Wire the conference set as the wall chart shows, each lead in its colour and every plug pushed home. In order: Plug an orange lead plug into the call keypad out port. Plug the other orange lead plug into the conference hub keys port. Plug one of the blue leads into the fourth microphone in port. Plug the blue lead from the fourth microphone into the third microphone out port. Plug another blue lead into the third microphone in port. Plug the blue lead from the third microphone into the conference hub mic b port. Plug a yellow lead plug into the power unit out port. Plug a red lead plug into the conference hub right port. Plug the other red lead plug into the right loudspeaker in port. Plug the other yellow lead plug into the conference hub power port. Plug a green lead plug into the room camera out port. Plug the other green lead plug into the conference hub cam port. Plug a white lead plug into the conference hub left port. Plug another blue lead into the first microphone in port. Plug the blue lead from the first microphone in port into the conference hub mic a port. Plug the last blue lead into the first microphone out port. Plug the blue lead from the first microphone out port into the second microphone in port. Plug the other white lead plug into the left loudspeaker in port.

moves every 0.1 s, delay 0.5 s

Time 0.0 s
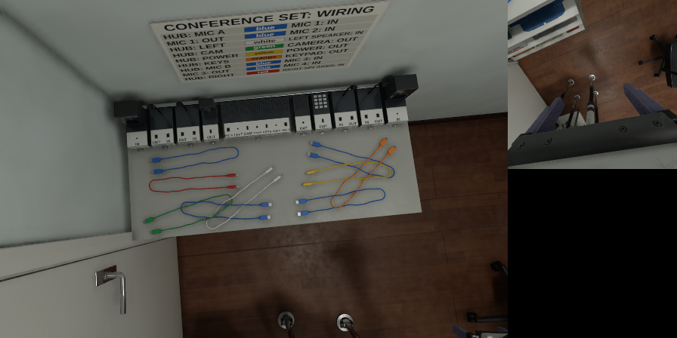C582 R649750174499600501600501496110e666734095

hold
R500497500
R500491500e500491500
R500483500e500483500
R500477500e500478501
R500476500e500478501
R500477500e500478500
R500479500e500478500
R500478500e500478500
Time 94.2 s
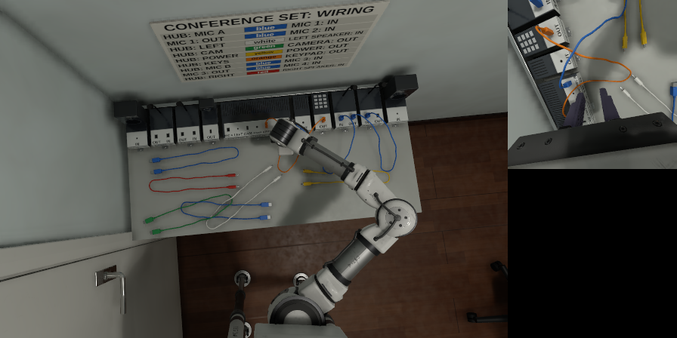C582 R528798312505599512503512401028e587721249

R532524480497501530500
R525523485497500528500e492550472
R517521489497500525500e489541485
R509517493498500518500e490529494
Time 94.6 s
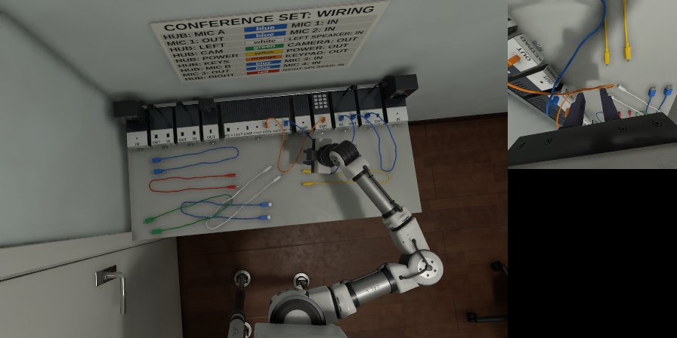C582 R547806298456589512494510401028e612748209

R504512497498500510500
R501506499499500504500
hold
hold
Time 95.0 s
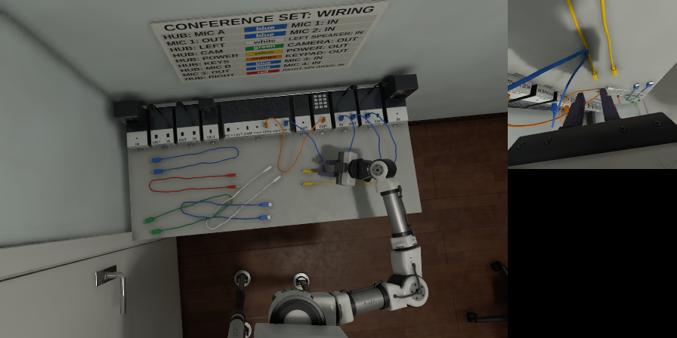C582 R558815292426567510490504401028e610766196

hold
hold
R493501501
R485503501499500499500
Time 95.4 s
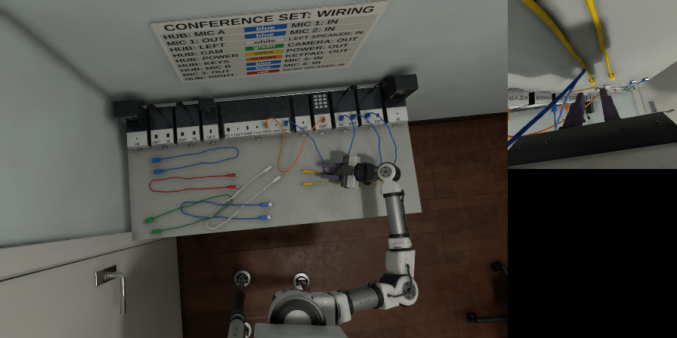C582 R559819290418556509489501401028e607775194

R477506502499500498500
R473508503500501498500
R478513502
R486516501
R493514501
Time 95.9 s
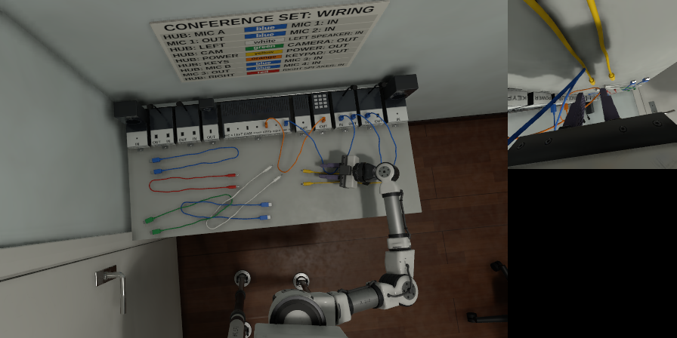C582 R556820291418557509489500401028e607776195

R498510501
Re501498502
hold
hold
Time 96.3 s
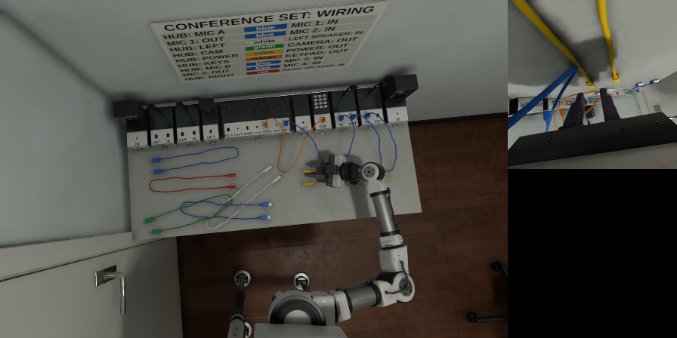C582 R547824291419558510488500401028e606778196

R500500500500500499472
hold
hold
hold
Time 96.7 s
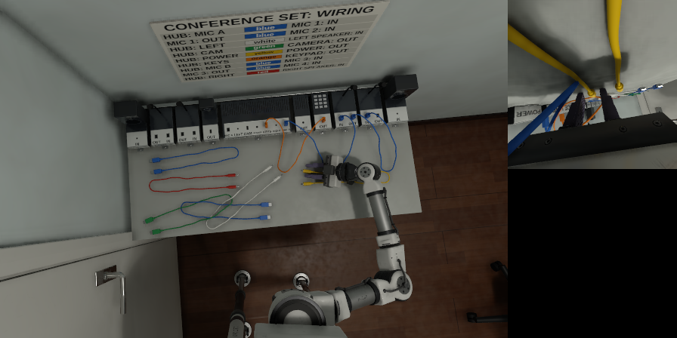C582 R546828292419558510488500401028e605780197

hold
hold
hold
hold
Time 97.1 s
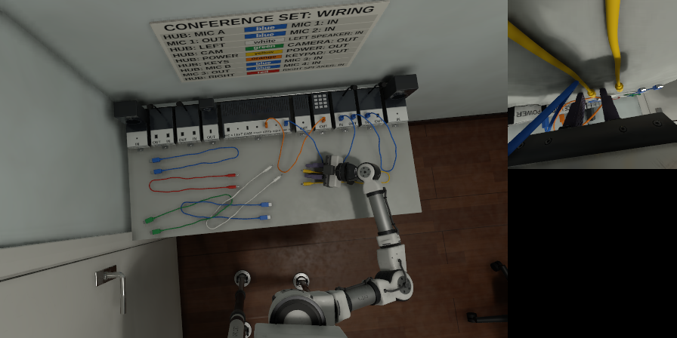C582 R546828292420559510488500401021e605779197

R499495500
R498490501502499499500
R497482504507498495500
R497475507511497490500
R497471510516495486500
R497470513519493483500
